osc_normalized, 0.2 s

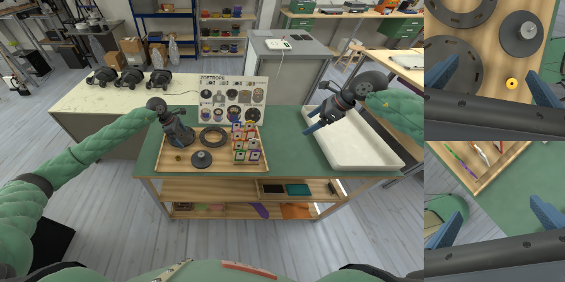R 641 -391 293, 21 37 -91, 86 -50 0, 110. L 718 152 122, -1 -42 -91, -100 1 0, 110. Base. Head 0 48. Camera 141 -2 744, 66 1 -75, 1 -100 0

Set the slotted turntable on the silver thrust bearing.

[0.036, 0.094, -0.035, 0.002, 0.001, 0.035, -1.00, 0.049, 0.077, -0.002, 0.000, 0.000, 0.000, -1.00, 0.001, 0.001, 0.002, 0.000, 0.000]
